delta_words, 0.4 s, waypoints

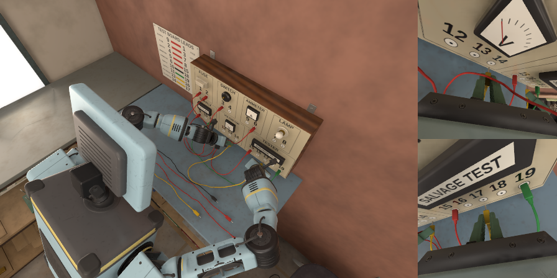R 249 999 567, 30 73 62, 71 26 -65, 12. L 110 1000 705, 72 65 23, 63 -49 -60, 12. Base. Camera 1099, 0 81 59, 100 0 0

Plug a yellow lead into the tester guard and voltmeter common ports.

R right 2 up 1 away 4 close 12 L right 5 up 2 away 3 tipnear 1 close 12 B500500500
